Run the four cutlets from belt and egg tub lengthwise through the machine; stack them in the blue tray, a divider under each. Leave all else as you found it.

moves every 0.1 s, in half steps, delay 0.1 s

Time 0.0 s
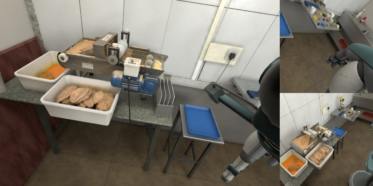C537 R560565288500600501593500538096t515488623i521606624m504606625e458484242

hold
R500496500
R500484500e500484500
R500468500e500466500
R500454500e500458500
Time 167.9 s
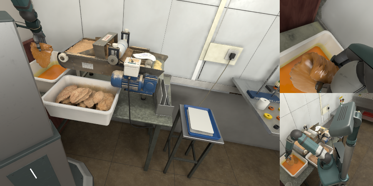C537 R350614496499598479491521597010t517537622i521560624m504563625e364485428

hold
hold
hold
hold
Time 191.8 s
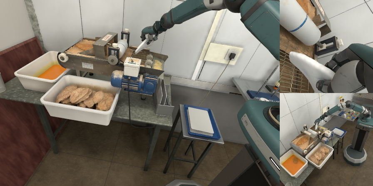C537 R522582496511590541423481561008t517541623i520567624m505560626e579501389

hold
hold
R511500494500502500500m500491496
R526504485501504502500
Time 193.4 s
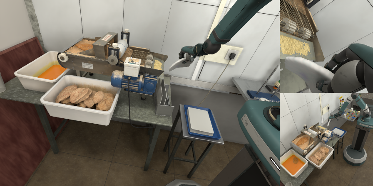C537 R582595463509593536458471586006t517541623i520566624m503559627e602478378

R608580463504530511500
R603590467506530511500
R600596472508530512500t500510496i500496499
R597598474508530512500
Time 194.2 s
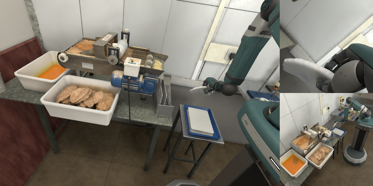C537 R624633450508591541505458591006t517542623i520566624m503559627e623509401

R558616485510518505500
R539616489509512501500
R525614492508506499500
R517610494506504498500
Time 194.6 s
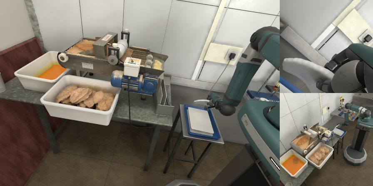C537 R637659446510588547519452586006t517542623i520566624m503559627e632538406

R511592494504502499500
R505570490504502499500
R500552487
R500540487
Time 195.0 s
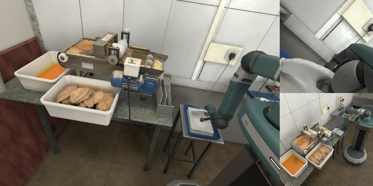C537 R640679445512586550520449583006t517542623i520566624m503559626e634561404

R498532488
R499524490
R498514494
hold
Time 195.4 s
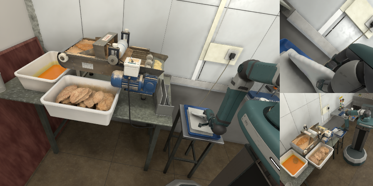C537 R639686442512585550520448583006t517542623i520566624m503559626e633568402

hold
hold
R500498494498500501500t499506498i500498500m501493497
R500498487t499495500i501502500m501502498
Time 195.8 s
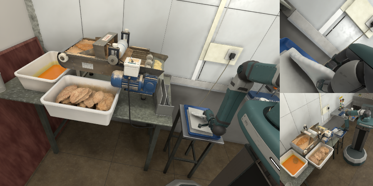C537 R639687442512586550520448583006t517542623i520566624m503559626e633569402

R499496484498500501500t498482502i501506501m501512499
R498494482496500501500t498479501i501508501m500515499
R498494482496500501500t499481501i500506501m500513500
R498494482496500501500t500486500m500506500
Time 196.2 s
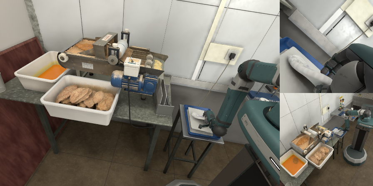C537 R639686439512587549521450584028t515527624i521571625m504569625e634568402

R496490482496500501500
R497486484494500502500t500495499
R498478482490500501500t500499499
R497470480485500501500t500501500
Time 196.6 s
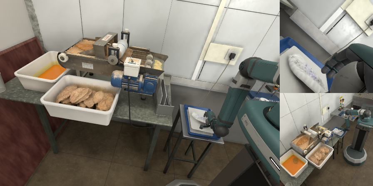C537 R638684435511588546521453586046t515514624i521574625m504574625e634565403

R494464483481496500500t500503500
R492458488478492497500t500505500
R489450491474488492500t500505500
R485440492468482487500
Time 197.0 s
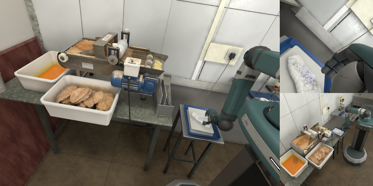C537 R637677431511593534518465592044t515516624i521574625m504574625e634551405

R481426494463474485500
R478414493456468483500
R475408489454464482500
R473406490452460484500
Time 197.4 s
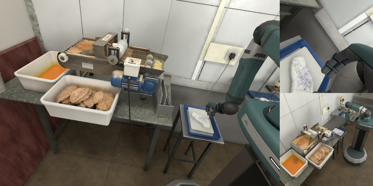C537 R634662428518598510499490599040t515519624i521574625m504574625e631525405

R473408490453458486500
R475412489456458488500
R478424493463464491500
R484440495471472495500
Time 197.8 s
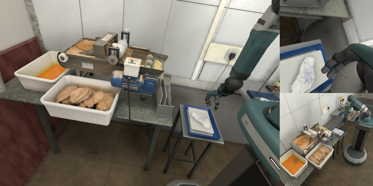C537 R629642425530594485469524592040t515519624i521574625m504574625e624497395

R489460498480480496500
R491476499487488498500
R496490499494494500500
hold
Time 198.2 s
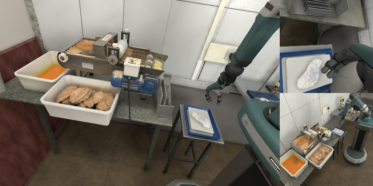C537 R626632423536590476457539581040t515519624i521574625m504574625e621488389

R500500500500500500500
hold
R500498500t500504500i500495500m500495500
R496490499500502500500
R490476497499504503500
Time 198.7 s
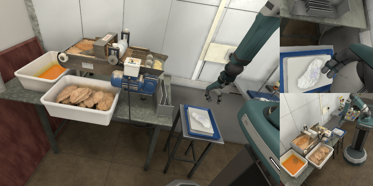C537 R626632423537590476456540580039t515520624i521573625m504574625e620488389

R479454494499508504500t500501500i500499500m500499500
R468430492499510504500t500505499i500496499m500498499
R458406489498514507500t500501500i500498500m500499500
R447388486497518510500t500506499i500495499m500497499
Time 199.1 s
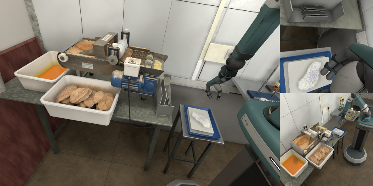C537 R622622422533591474459539582031t516524624i521569625m504569625e618480382

R434382484497518510500t500498501i500502501m500501501
R422384486495516510500t499499501
R408396489492512509500
R394408492492508509500
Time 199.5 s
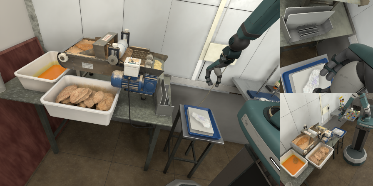C537 R608597419523592468467538586029t515525624i521568626m504569625e612466361

R381422492492506509500
R371434493492504507500
R363448494489502506500
R357456496491502505500
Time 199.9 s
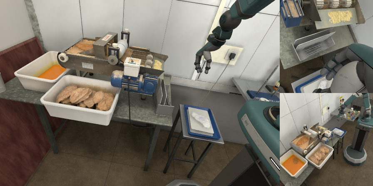C537 R584580417516591463468541586030t515524625i521569626m504570626e607461350

R355462496491502505500
R357464496491504503500
R355464496490506501500
R354468499490508501500
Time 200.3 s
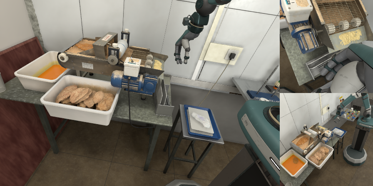C537 R555571416513589456469546583030t515524625i521569626m504570626e598463351

R356478506492512501500
R365488512491514499500
R384498514490514497500
R408504514493514498500
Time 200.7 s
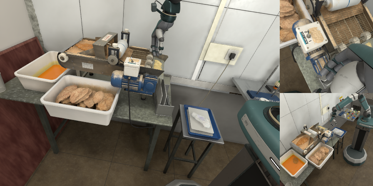C537 R525565417510585449475552582030t515524625i521569626m504570626e584471359

R436504511497510499500
R464502506497506499500
R484500503
hold
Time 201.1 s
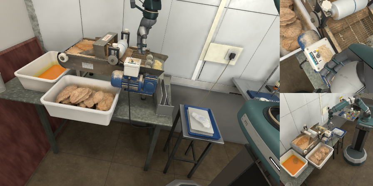C537 R510565419507583445483556581030t515524625i521569626m504570626e574479364

hold
hold
R492502503500502500500
R481506506497504499500
R462512513494508496500
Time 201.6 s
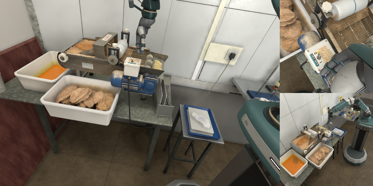C537 R509566419507583445483556581030t515524625i521569626m504570626e573480365

R447516518491512492500
R436520522490516491500
R434524522490516491500
R450534515494512494500
